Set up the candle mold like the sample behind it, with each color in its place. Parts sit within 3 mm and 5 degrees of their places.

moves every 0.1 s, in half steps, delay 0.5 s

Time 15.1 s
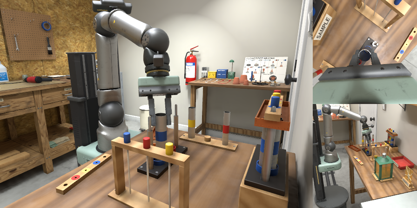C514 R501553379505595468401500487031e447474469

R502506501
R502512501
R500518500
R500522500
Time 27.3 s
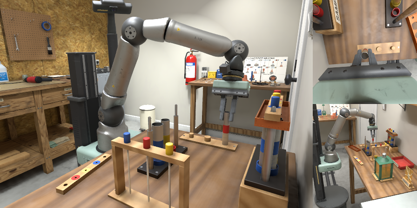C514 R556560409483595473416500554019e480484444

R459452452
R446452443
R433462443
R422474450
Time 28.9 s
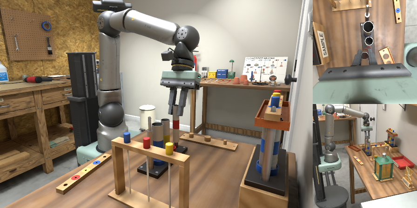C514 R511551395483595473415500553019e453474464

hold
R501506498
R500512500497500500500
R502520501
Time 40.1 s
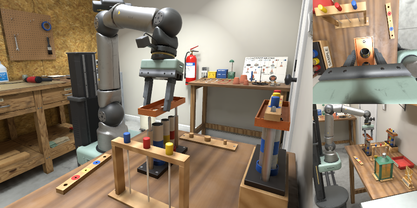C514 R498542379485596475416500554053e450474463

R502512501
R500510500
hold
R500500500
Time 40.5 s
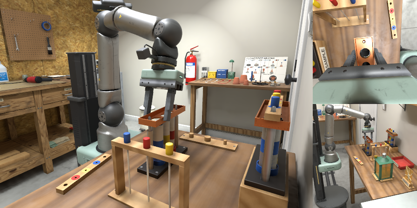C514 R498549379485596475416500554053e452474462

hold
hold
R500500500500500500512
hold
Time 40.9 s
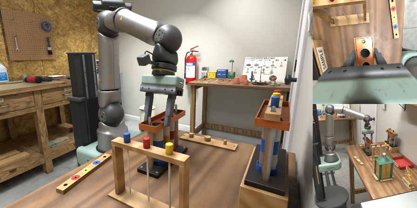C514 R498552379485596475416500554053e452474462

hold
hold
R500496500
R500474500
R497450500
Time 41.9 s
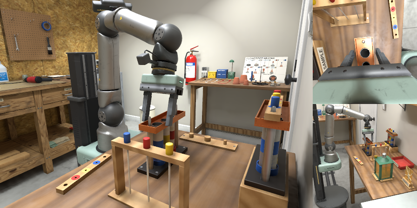C514 R498550379485596475416500554065e452474462

R406550488499492502500
R409564488499492502500
R414570489500492500500
R422576491500492500500
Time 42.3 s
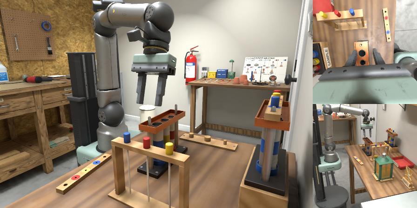C514 R491537379485596475414501552047e446474466

R429582492499494502500
R439584492499494502500
R451582494
R468566498500498500500
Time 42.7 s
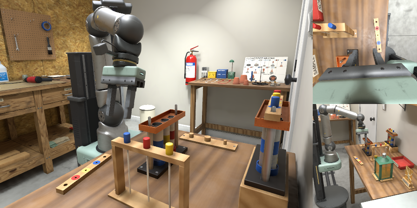C514 R471547376486595473412500547047e439474471

R486544499
R496520499
R500506500
hold
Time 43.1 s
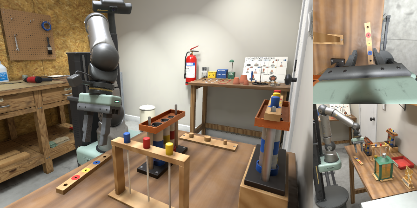C514 R454567374487595472409500542047e439474469

hold
R500516497
R499530494
R499532494
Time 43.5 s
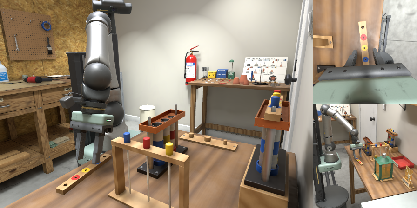C514 R451575374487595472409500541047e441474467

R500526497499498502460
R500516500499498502460
R500504500500500500461
hold
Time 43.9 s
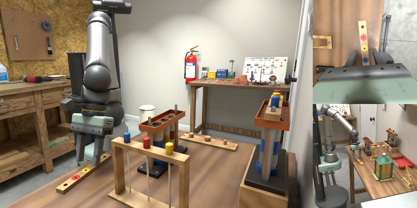C514 R451579373487595472409500541047e444474464

R500496500
R500478500500494500500
R503454500500486500500
R503432500500464500500
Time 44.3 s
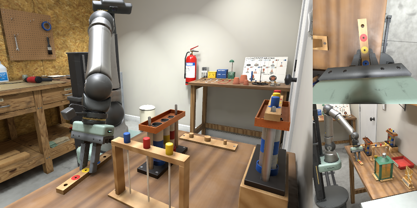C514 R451582373487595472409500540023e445474462

R504420498500440500500
R506420499501432498500e439506540
R507428501500430500500
R509434502500430500500
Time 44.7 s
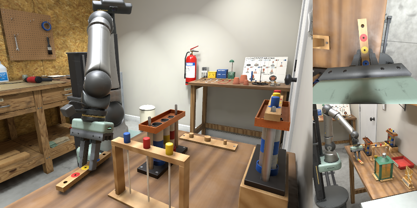C514 R451577373489595471407500536023e443474465

R513438503500430500500
R522444505500428500500
R531448507500428500500e484504492
R538454510500430500500e494500488
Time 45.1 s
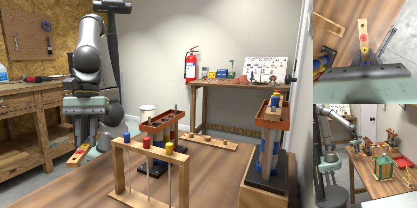C514 R452562373502595469400500495023e433475473

R544460513500430500500
R546466514500430500500
R550470515500430500500
R551474516500430500500
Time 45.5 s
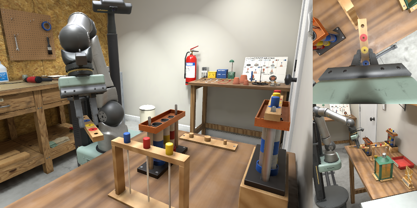C514 R456549374518595474417500444023e423477475

R553478517500430500500e503500461
R555482519500430500500e507500459
R555486519500430500500e524498461
R559490519500430500500
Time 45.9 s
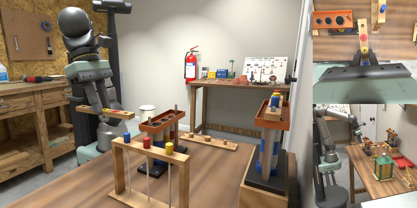C514 R467539377529595489464500407023e422477469

R560492518500430500500
R556494517500438500500
R551498516500448500500e527500470
R549502516498452499500e498508455
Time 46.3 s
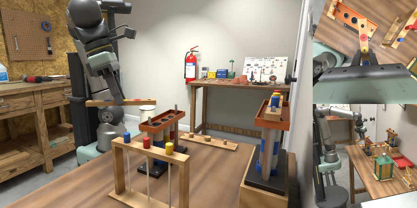C514 R479535381530595505517500401023e425477461

R554510516498448499500e486516437
R561518516500448500500e489520424
R550524512500466500500
R529526508500486500500
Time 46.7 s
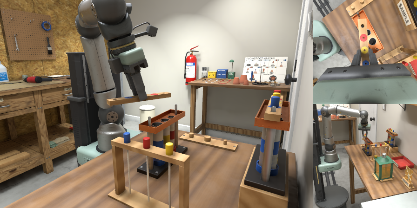C514 R490534384525595518556500417023e434476456

R513518506
R504512501
R500506500
hold
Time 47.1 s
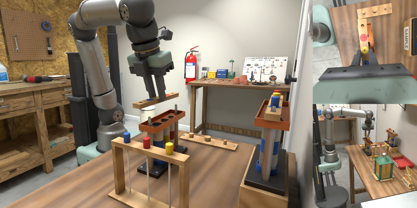C514 R502537387517595525583500444023e433479443

hold
hold
R500506500501498498500
R502512501
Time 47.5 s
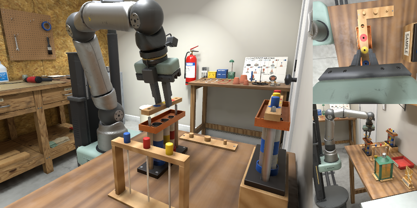C514 R504541388516595526584500446023e433480439

R500522500
R499530502
R500526500
R500518500
hold
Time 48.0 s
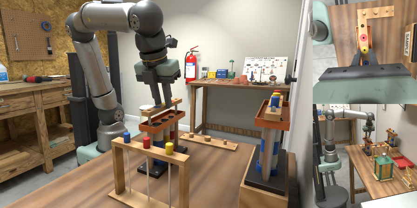C514 R504542388517595526585500447023e432480438

R500502500
hold
hold
R500500500500500500513
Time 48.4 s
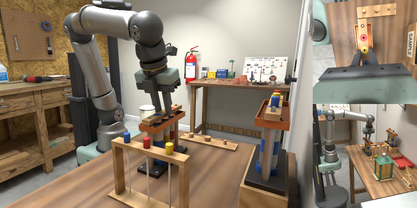C514 R504547388517595527585500447023e431481437

hold
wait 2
R500490500e507496508
R500470500
R495462491500512500500
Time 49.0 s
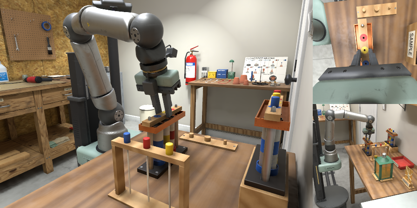C514 R504548388517595526585500447025e431481437

R487470474500532500500
R482480459500552500503
R479486450500566500500e513490529
R478490448500572500500e519488534
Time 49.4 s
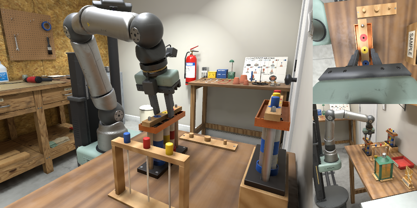C514 R504547388517595526585500447036e432481437

R479494450501572498500e520490532
R478496451501572498500
R478498451500574500500
R477498453500574500500
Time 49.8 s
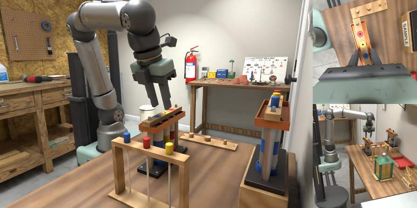C514 R501540382524595520566500425039e433478443

R475498451498574499500
R475500451497574500500
R474502450500572500500
R473502447500570500500e505500491
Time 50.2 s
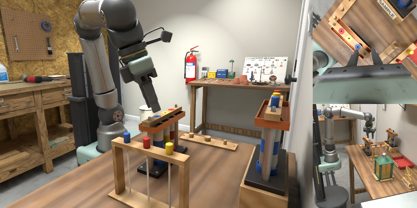C514 R496539371532595505516500401039e438477449

R469504444500570500500e501502486
R474508453500556500500
R476512463500534500500
R486510476500516500500
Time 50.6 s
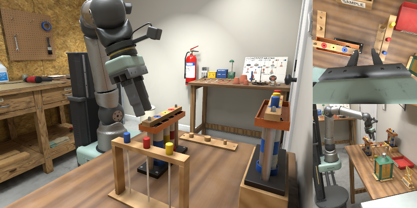C514 R491538360529595487460500408039e440476451

hold
hold
hold
hold
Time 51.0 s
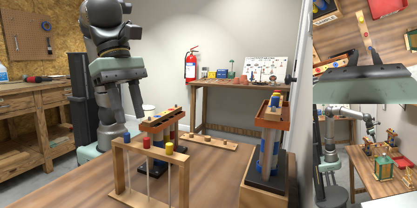C514 R484540349521595476424500435039e439477447

R503516497
R505532494
R504534495
R503528500497500500500
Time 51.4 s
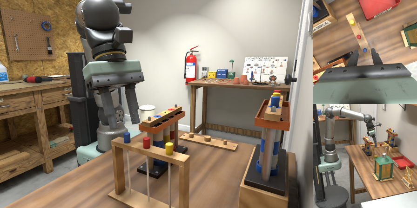C514 R483541347520595475421500439039e438477446

R500516500
R500504500500500500500
hold
R500500500500500500461
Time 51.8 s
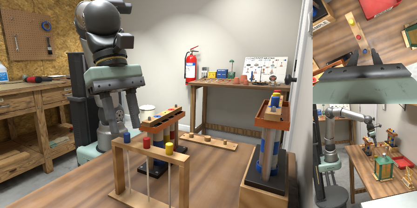C514 R484545346520595475421500439039e437478444

hold
hold
hold
R500496500
